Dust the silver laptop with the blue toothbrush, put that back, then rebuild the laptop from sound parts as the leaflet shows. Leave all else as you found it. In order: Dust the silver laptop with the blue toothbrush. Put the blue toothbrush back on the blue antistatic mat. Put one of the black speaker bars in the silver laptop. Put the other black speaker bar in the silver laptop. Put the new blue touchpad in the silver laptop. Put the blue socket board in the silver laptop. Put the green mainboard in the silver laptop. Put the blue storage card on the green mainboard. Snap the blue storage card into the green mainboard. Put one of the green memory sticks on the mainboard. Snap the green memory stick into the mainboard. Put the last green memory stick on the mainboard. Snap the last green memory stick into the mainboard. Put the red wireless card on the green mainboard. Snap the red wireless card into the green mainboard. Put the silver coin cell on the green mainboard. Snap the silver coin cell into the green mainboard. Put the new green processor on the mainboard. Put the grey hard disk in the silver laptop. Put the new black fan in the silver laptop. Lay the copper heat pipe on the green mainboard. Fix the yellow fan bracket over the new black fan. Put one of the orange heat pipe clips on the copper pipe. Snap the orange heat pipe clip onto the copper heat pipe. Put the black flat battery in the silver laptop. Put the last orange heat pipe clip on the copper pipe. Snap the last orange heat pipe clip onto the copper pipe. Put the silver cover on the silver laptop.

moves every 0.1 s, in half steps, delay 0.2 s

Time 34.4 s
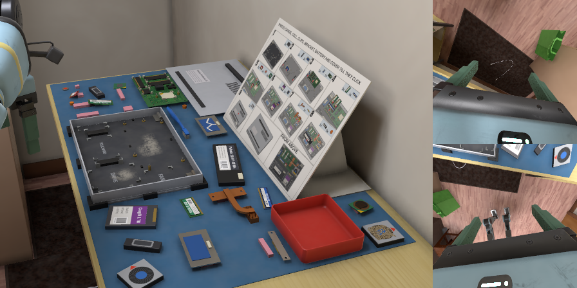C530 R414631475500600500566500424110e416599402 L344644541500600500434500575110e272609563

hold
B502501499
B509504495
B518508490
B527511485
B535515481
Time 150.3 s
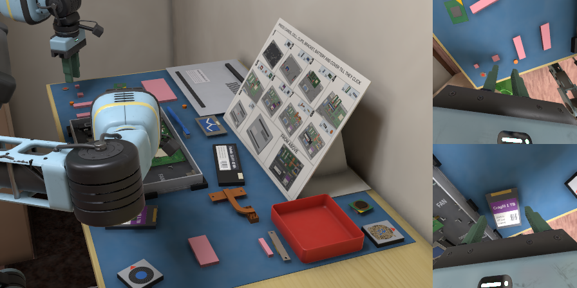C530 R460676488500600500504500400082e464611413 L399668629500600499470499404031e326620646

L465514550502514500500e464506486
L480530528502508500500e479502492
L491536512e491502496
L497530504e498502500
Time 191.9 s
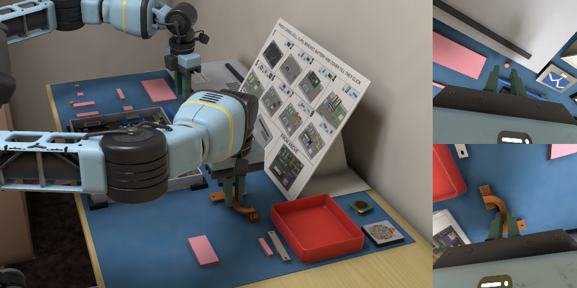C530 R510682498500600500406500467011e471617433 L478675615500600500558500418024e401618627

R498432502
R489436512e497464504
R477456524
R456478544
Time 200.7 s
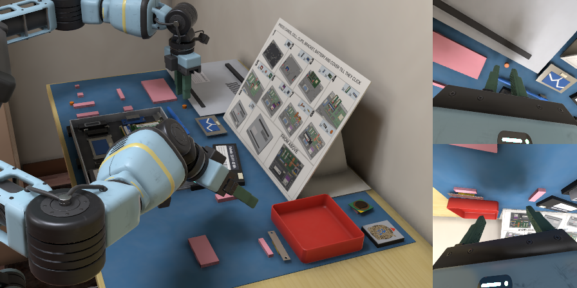C530 R515668480566568532445514583091e451621391 L478675615500600500558500418024e401618627

R539506443520532490500
R526528463513522495500
R514550481507510497500
R506550493502504498500
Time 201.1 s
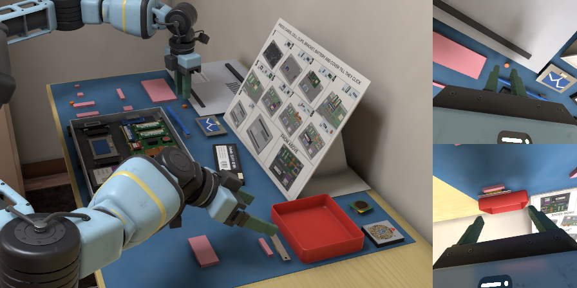C530 R524669466578557524470501595096e446625386 L478675615500600500558500418024e401618627

R500538498500502498503
R500518502
R500506502
hold
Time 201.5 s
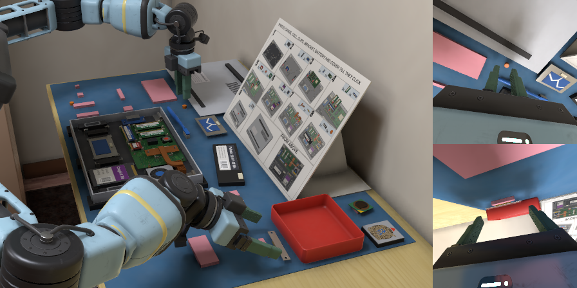C530 R525678465580556522473500596099e446628387 L478675615500600500558500418024e401618627

hold
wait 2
R504506499
R511514498
R520520502e512502513
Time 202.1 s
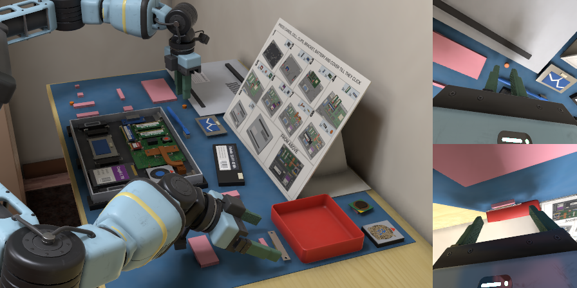C530 R525678465580556522473500596099e447628387 L478675615500600500558500418024e401618627

R525520505e515500515
R522514505
R514510503500498500496
R506504501
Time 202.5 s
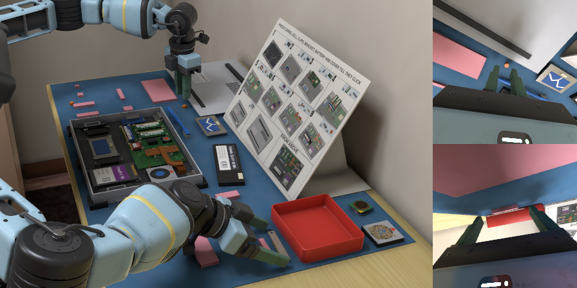C530 R530683465580556522473500596099e449629390 L478676615500600500558500418024e401618627

R502502500500500500496
R500502500500500500496
hold
R500502502500500500496
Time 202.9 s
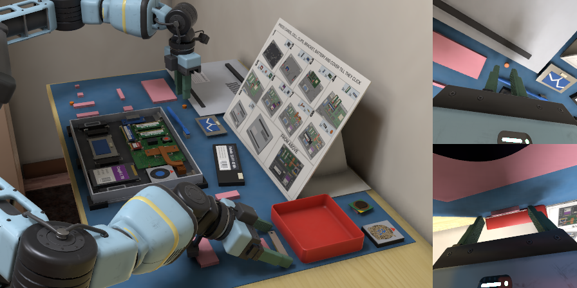C530 R531683465580556523473500596091e450629390 L478675615500600500558500418024e401618627

hold
R500502502500500500496
hold
R500502500500500502496
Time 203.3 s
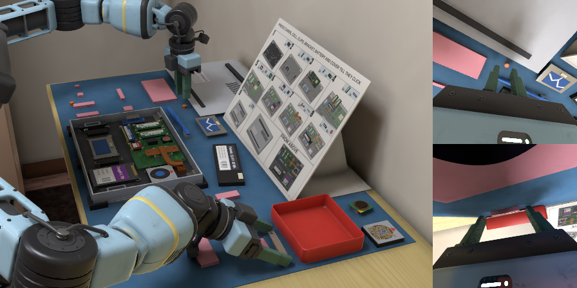C530 R531683466580555523472501596087e450629390 L478675615500600500558500418024e401618627

R500500500
R500488500500500500505
R500474500
R500454498500500500500
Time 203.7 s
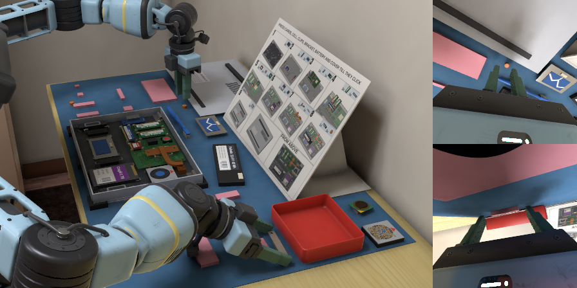C530 R531683466580556523472501596086e450629390 L478675615500600500558500418024e401618627

R500444498499500504500
R496458499497500514500
R492486500492500527500
R488504499487500542500e522468523
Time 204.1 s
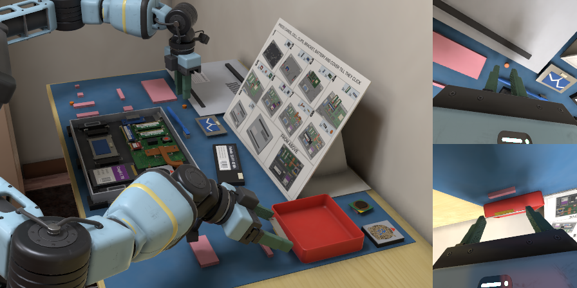C530 R531673465579557523472500596086e449626389 L478675615500600500558500418024e401618627

R482510498483500554500
R478508499481500561500
R474508499481500563500
R472506498481500563500
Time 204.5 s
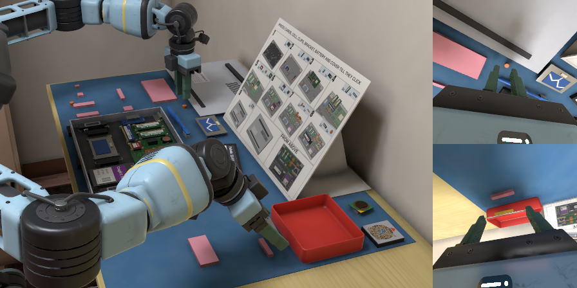C530 R528674465556582515473501596086e453620393 L478675615500600500558500418024e401619627

R472506498483500564500
R471502500483500564500
R472502498481500563500
R472500498481500563500
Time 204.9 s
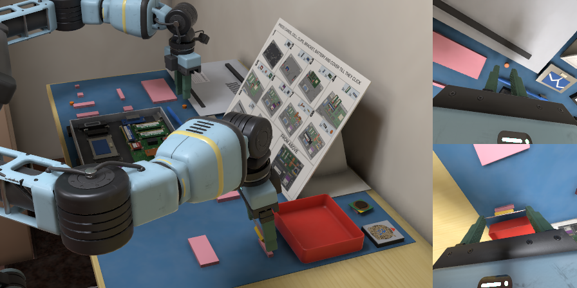C530 R521675465507600502473500596086e463616410 L478675615500600500558500418024e401618627

R474498499481500561500
R478496497482500556500
R480496498483500550500
R484500497488500538500e510512596
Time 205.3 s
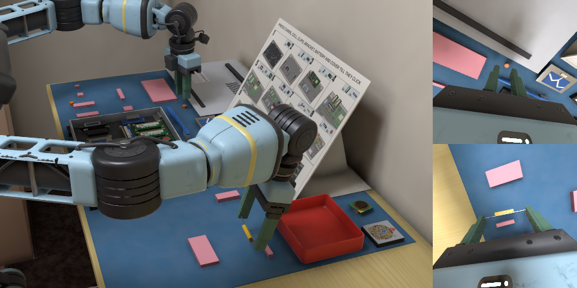C530 R516674464467594491472499596086e469617425 L478675615500600500558500418024e401618627

R488510499492500527500e502502580
R494518499495500515500e501504564
R498536498e500520539
R500550498
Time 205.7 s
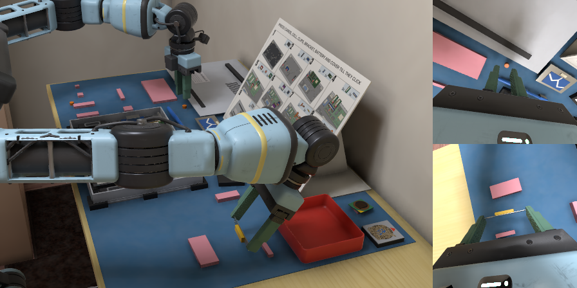C530 R513676464444581485473499596086e472620449 L478675615500600500558500418024e401618627

R500544498
R500528500500500500512
R502514500
hold
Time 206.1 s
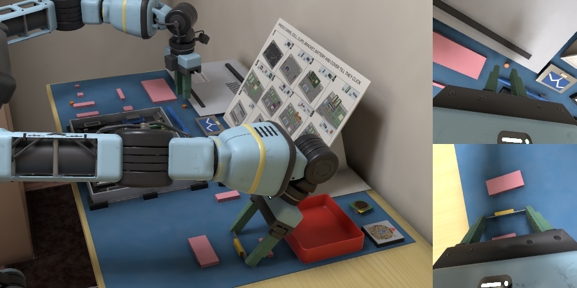C530 R513683464443581484473500596088e471625452 L477675615500600500558500418024e401618627

hold
R503510495
R503500495502500498500
R504490493503500495500
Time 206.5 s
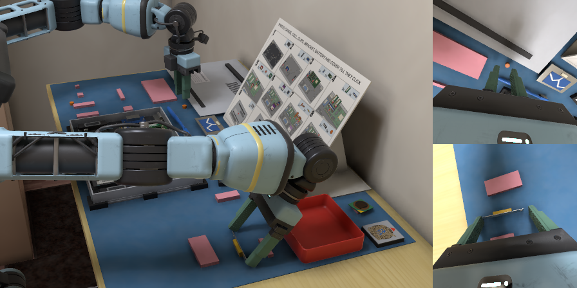C530 R513683465443580483473501596097e471626454 L477675615500600500558500418024e401618627

R501486494505498487500
R496484499506498479500
R494490501510500471500
R496496499511502466500
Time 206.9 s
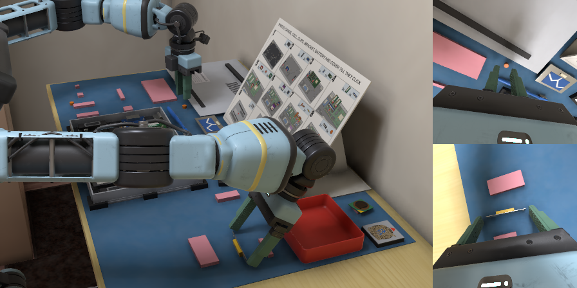C530 R513681464450585485472501596098e472618441 L478675615500600500558500418024e401618627

R496498499512500462500e478454408 Le500498500
R494496499513500458500
R492496498516500452500
R491496496517500446500
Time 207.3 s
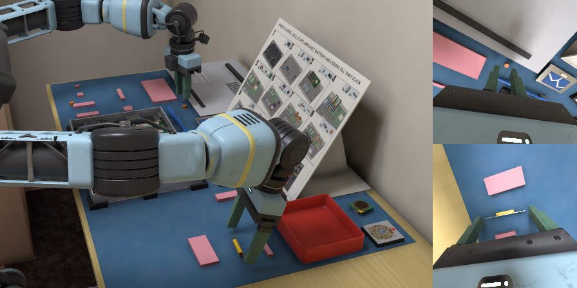C530 R512680464476597492473501596098e467609421 L478675615500600500558500418024e401618627

R491492496519500439500
R490490498519500437500
R489490502518500443500
R491490502514500452500e458528436
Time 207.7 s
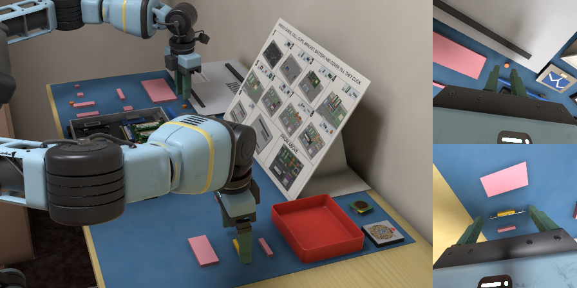C530 R510679463514599503473500596098e459606405 L478675615500600500558500418024e401618627

R496492501511500468500e472526459
R498496498506500481500e482510478
R500498500502498490500
R500498500
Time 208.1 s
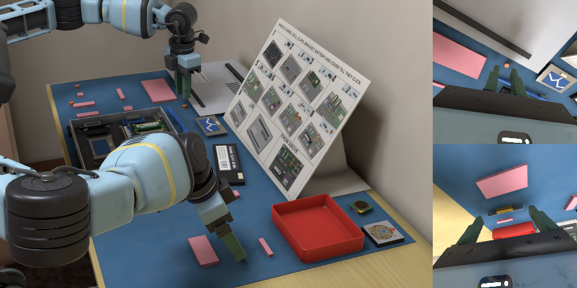C530 R509677463544589513473500596098e449610391 L478675615500600500558500418024e401618627

R500500500500500500500
hold
R500500500
R498498500501500496500
R498496500502500488500
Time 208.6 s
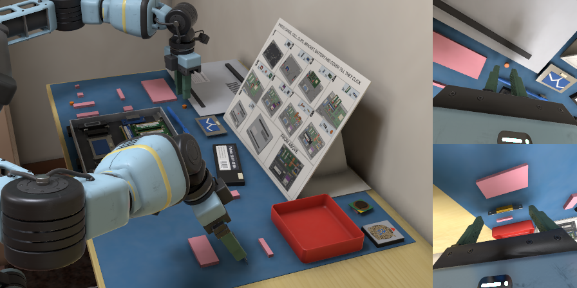C530 R509677463545588513473500596098e449610390 L478675615500600500558500418024e401618627

R496498497507500477500
R494498499511500468500
R492498498512500464500
R492498498509498465500
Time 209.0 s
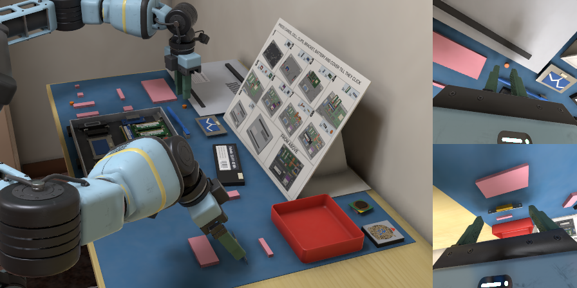C530 R508677463555582516473500596098e446614386 L478675615500600500558500418024e401618627

R494504501507498477500
R498508502504500489500
hold
R500504500
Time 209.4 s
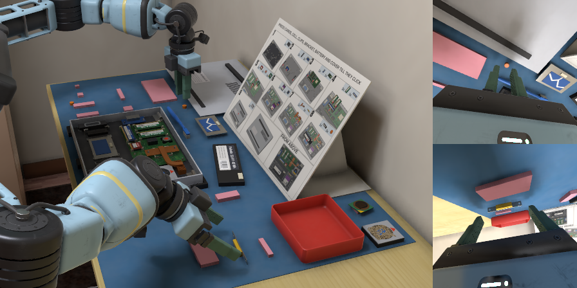C530 R506677463571568521472500596098e442618383 L478675615500600500558500418024e401618627

hold
hold
R506504499501500496500
R512510501502500492500
